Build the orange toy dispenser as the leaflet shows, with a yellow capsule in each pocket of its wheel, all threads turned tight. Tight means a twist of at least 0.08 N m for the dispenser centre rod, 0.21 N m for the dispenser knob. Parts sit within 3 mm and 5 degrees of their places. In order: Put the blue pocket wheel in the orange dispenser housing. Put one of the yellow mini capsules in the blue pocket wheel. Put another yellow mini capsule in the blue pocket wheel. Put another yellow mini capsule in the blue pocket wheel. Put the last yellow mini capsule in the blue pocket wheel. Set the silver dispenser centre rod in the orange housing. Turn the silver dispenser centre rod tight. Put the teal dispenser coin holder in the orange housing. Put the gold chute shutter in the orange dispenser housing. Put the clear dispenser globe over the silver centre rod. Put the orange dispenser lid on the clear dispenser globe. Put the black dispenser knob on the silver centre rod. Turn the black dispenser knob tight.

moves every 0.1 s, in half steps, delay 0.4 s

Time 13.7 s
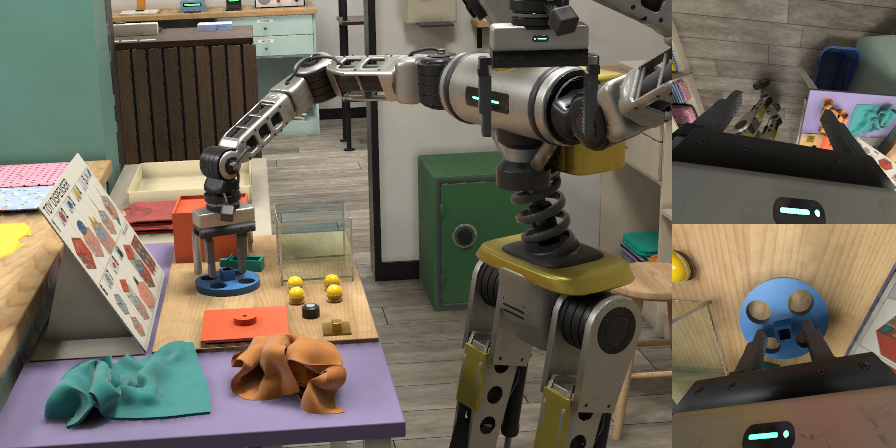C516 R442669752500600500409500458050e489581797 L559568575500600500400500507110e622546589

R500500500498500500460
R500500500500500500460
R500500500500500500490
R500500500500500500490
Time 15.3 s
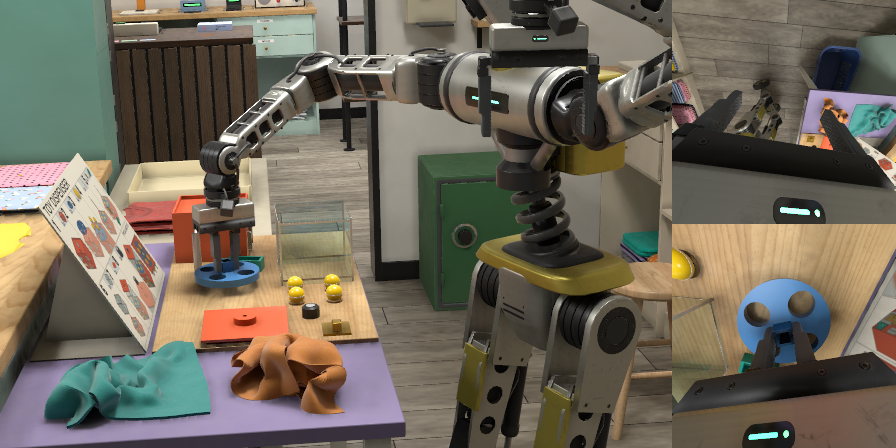C516 R442664753500600500409500458024e489580798 L559568575500600500400500507110e622546589

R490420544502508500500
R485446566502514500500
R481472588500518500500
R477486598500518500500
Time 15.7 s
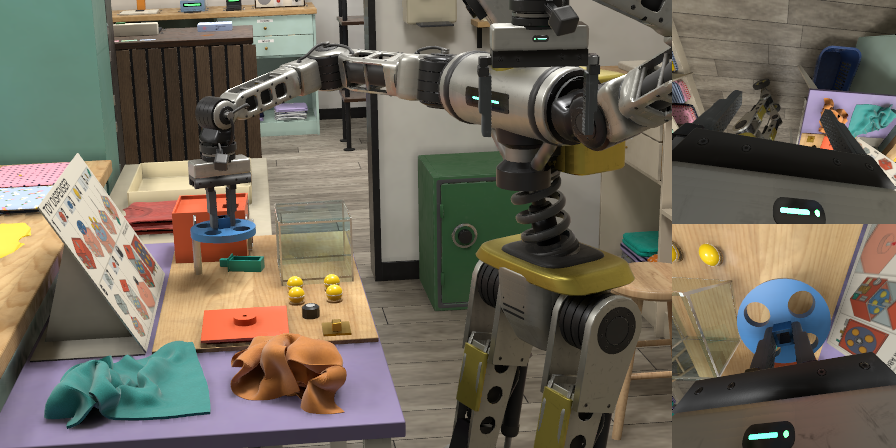C516 R440643758500600499408500462024e495576804 L559568575500600500400500507110e622546589

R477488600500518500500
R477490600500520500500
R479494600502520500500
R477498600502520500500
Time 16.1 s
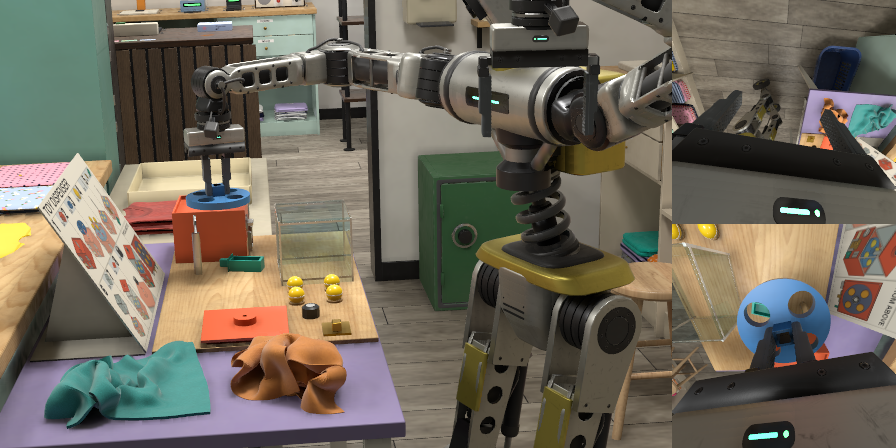C516 R438633771500600500404500471024e500576808 L559568574500600500400500507110e622546589

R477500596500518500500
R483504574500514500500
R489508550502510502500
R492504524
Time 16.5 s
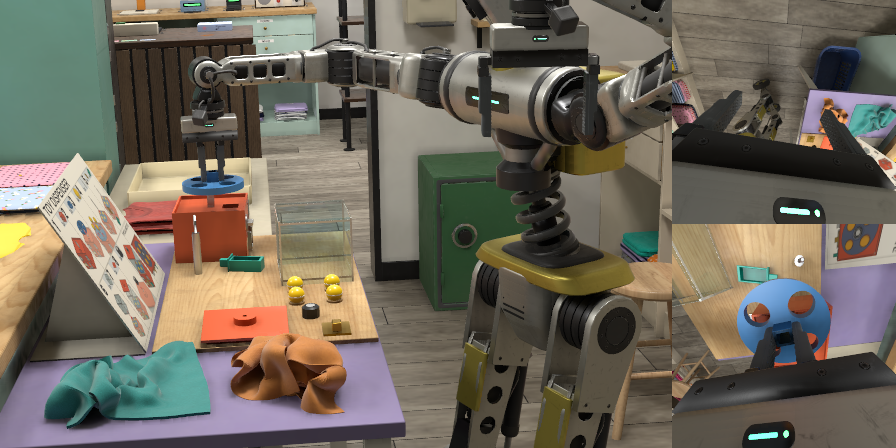C516 R432631796500600499401500487024e503576810 L559568575500600500400500507110e622546589

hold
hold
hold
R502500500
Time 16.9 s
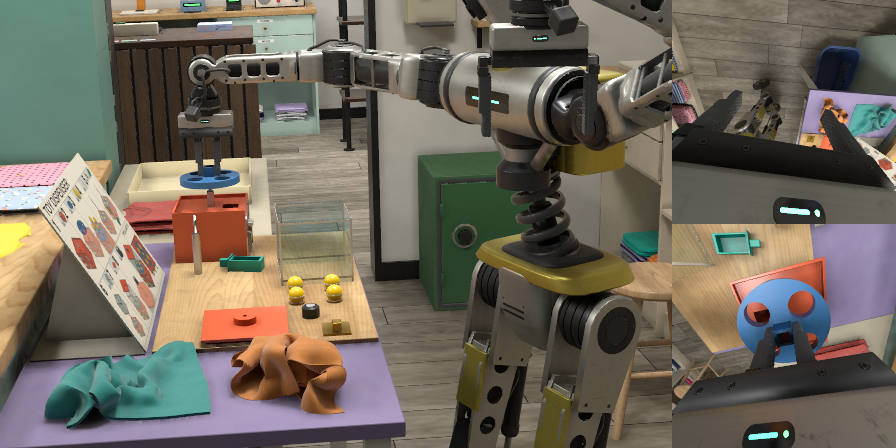C516 R429632811500600499400500497024e501576809 L559568575500600500400500507110e622546589

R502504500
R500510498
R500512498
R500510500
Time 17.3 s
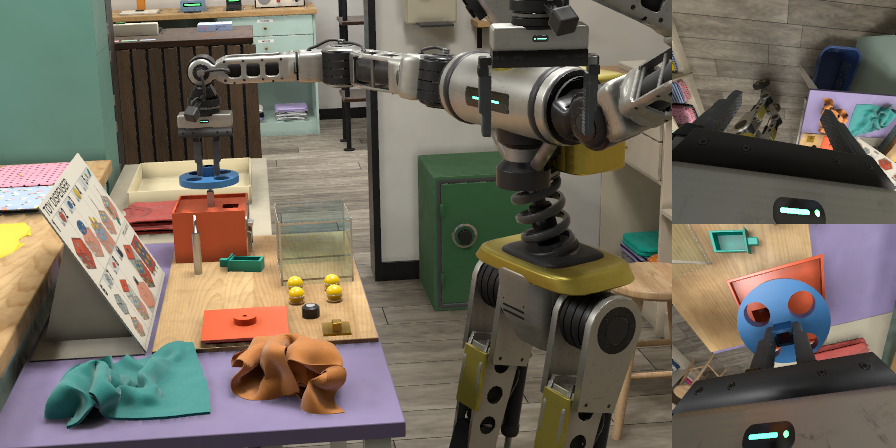C516 R429632811500600500400500496024e501576809 L559568575500600500400500507110e622546589

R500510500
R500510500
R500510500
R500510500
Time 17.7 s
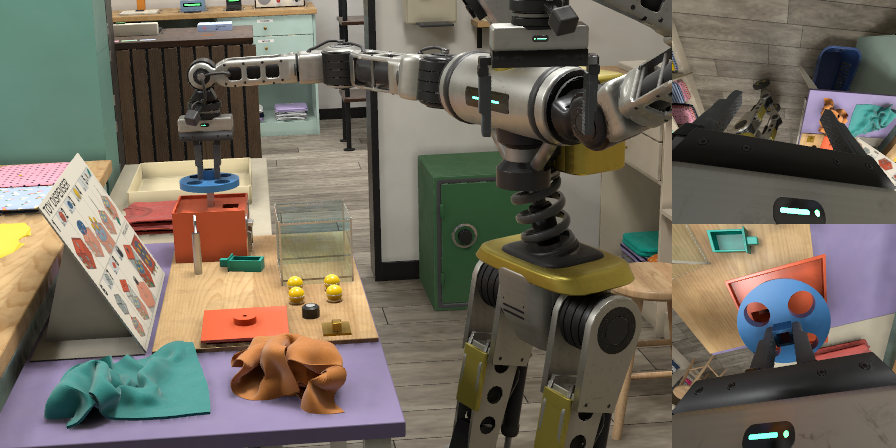C516 R429634811500600500400500496024e501577809 L559568575500600500400500507110e622546589

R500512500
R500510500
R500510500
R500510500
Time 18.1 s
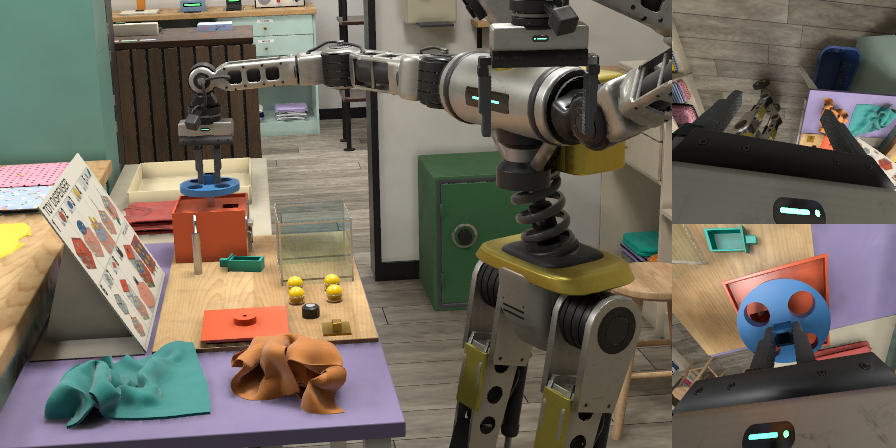C516 R429636811500600500400500496024e501577809 L559568575500600500400500507110e622546589

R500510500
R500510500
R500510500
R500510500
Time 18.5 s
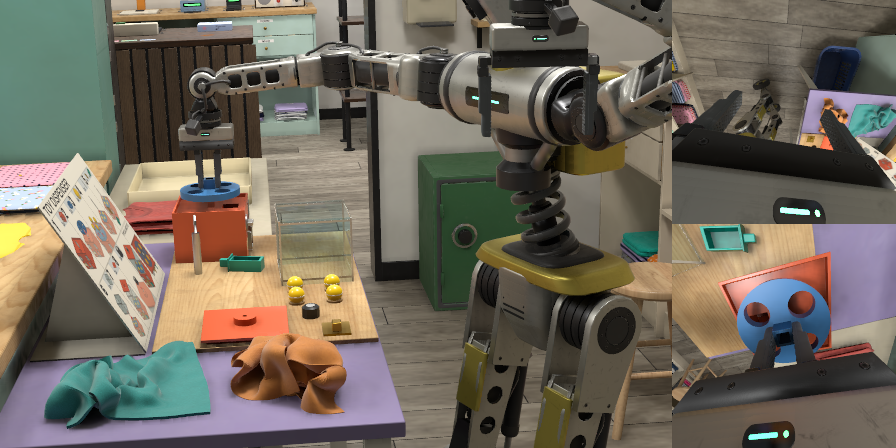C516 R429639811500600500400500496024e501577809 L559568575500600500400500507110e622546589

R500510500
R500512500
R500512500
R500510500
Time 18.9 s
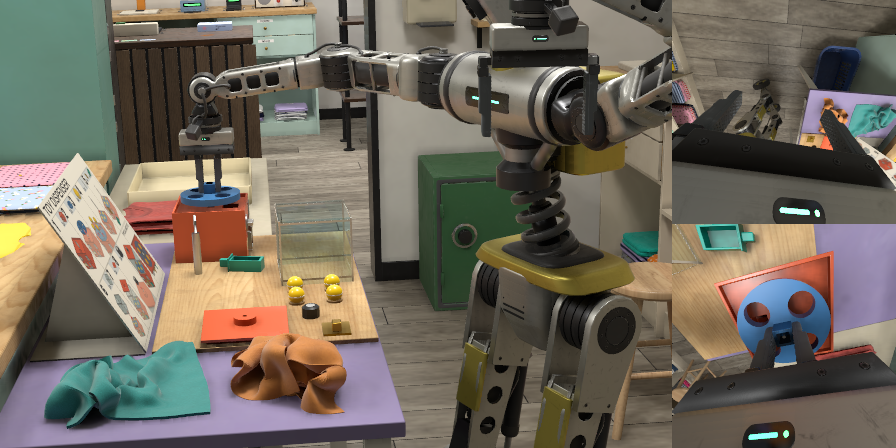C516 R429641811500600500400500496024e501578809 L559568575500600500400500507110e622546589

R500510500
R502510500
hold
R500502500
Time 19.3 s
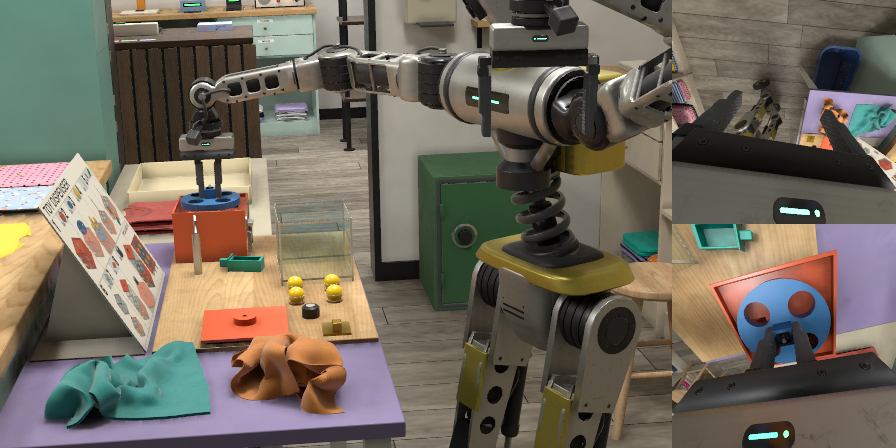C516 R429644811500600500400500496024e500578809 L559568575500600500400500507110e622546589

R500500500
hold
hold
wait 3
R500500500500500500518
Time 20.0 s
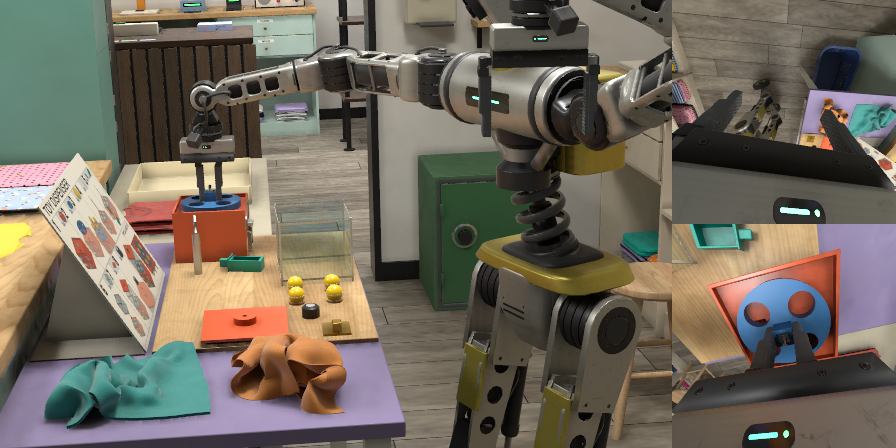C516 R429645811500600500400500496024e500578808 L559568575500600500400500507110e622546589

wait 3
R500496500
R500478500
R502462496500498500500
R510452482500492500500
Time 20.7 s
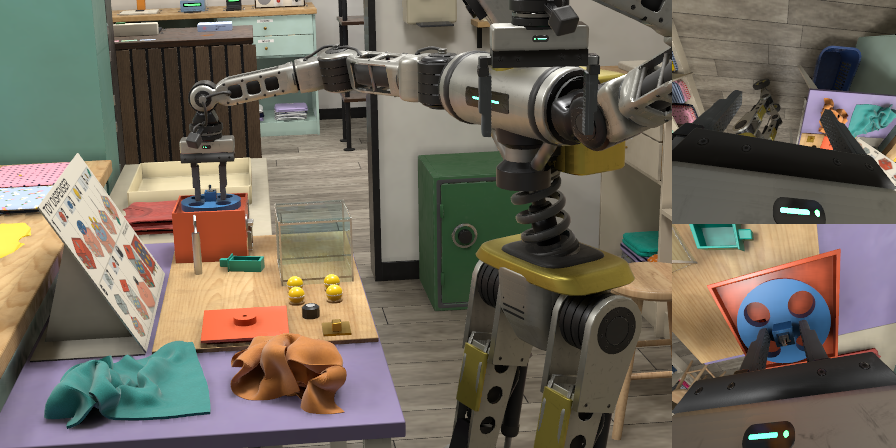C516 R429645811500600500400500496042e500578808 L559568575500600500400500507110e622546589

R520454466500482500500
R533474440500468500500
R545492420500458500500
R549500411500454498500
